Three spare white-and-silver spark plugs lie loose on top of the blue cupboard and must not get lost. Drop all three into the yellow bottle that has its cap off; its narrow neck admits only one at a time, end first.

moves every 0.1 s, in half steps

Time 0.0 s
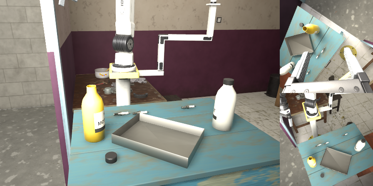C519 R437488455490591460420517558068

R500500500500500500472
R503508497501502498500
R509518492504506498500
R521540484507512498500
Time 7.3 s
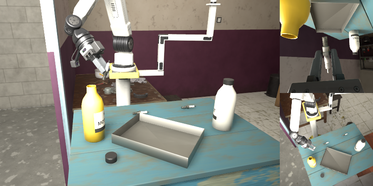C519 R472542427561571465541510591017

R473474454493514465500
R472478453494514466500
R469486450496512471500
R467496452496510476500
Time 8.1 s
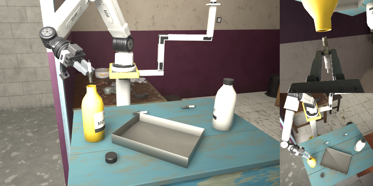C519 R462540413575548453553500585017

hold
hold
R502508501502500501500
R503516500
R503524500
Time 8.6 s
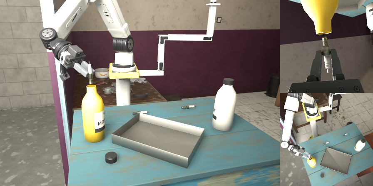C519 R462541413574548454553500585017

R502526501
R502524501
R500520500
R500514500
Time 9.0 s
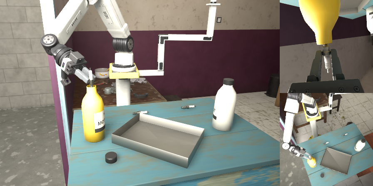C519 R463546413574548454553500585017

R500508500500500500523
hold
hold
hold
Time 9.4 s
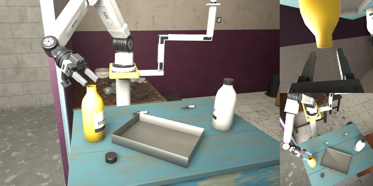C519 R463547413574548454553500585040

hold
hold
hold
R502486504
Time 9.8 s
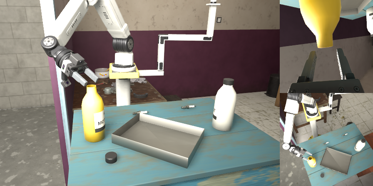C519 R463547413574548454553500585040

R510474513
R536474535501496506500
R564484554502490510500
R584500565503482513500
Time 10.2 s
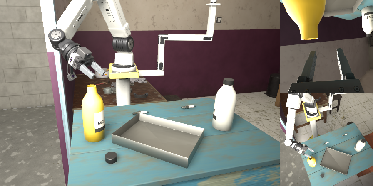C519 R469543419574551456550501586040

R591516569503478515500
R591526569502476517500
R590530567503474518500
R591534566504474517500
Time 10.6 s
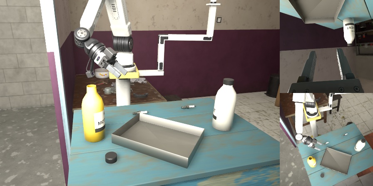C519 R488547433573561470535505594040

R592538564504474517500
R589540562504476517500
R586542562502476517500
R586544562502476517500
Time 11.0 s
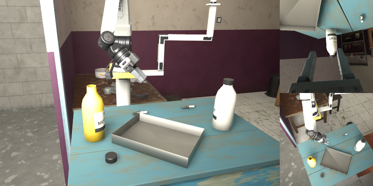C519 R505554444570569482520505598040

R588546560503474518500
R586546559504476517500
R586548559504476517500
R585550558503476515500
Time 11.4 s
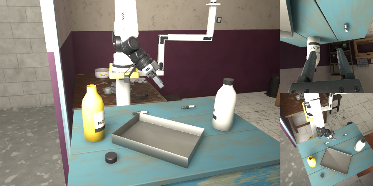C519 R525565458562578497499504600040

R583554557503476515500
R583558554503476518500
R580560551502476517500
R571558543501482511500
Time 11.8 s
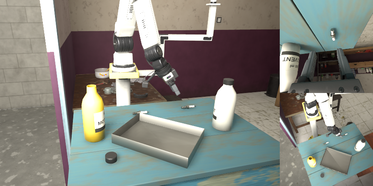C519 R543577470551585509481501598040

R560554534502490507500
R542542522
R524528509
R509514502
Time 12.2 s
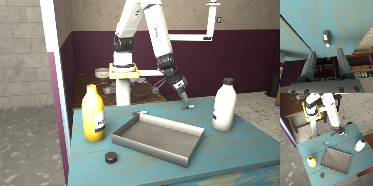C519 R552586475548587512477500597040

hold
hold
hold
R500498500
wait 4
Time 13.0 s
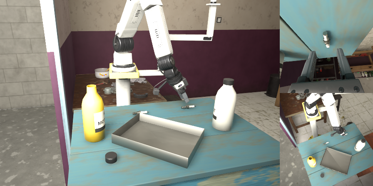C519 R552587475548587512477500597040

R504508501
R510518503
R515528507500498497500
R518534507500496497500
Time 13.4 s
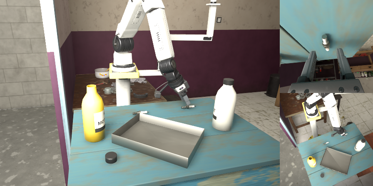C519 R555591476549586512476500597040

R516532506
R513528503
R509520502
R504512501
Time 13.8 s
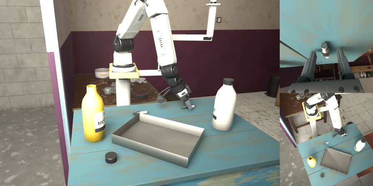C519 R557596476549586512475500597040

R503504500
hold
hold
R500500500500500500460
